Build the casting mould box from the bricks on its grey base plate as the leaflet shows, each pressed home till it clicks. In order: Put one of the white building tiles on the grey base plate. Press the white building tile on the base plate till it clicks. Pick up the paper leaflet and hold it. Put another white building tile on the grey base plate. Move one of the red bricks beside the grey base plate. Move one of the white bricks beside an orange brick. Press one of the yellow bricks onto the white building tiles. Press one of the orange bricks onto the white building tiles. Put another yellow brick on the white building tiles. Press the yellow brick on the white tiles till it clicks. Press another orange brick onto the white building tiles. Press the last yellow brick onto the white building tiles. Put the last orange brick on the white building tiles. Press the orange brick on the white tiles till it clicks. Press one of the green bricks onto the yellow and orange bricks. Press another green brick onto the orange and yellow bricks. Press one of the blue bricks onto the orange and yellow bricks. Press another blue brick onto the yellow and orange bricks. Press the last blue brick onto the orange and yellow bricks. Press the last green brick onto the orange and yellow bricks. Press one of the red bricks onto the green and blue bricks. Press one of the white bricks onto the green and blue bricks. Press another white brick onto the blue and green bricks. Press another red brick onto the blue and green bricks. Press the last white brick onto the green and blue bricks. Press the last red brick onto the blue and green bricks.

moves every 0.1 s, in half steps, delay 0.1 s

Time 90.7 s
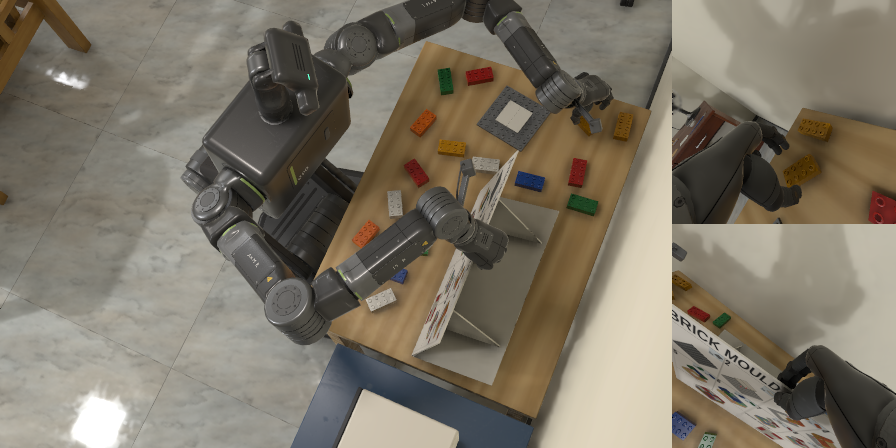C568 R516883375480597516590524465000t514538624i522550624m506549624r490543556l478541551e435843338 L583936471500600500418500443054t515488624i524419625m507418625r490460566l479461560e522890525

R543516477509500518500
R538516480509500518500
R533516484507500516500
R529516485506500513500
R522514488505500509500
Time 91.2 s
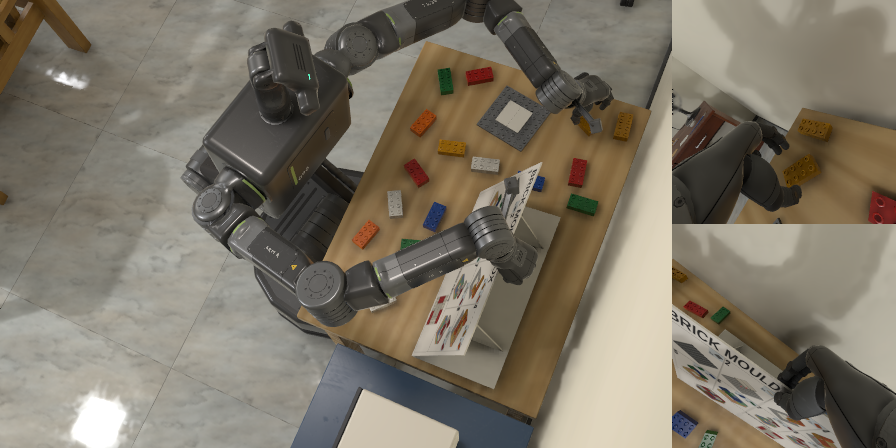C568 R526887370465591524585541467000t514538624i522550624m506549624r490543556l478541551e447848348 L583936471500600500418500443054t515488624i524419625m507418625r490460566l479461560e522890525

R514510490503500507500
R507506495501500504500
R501502496
hold
Rt501530486m499482488
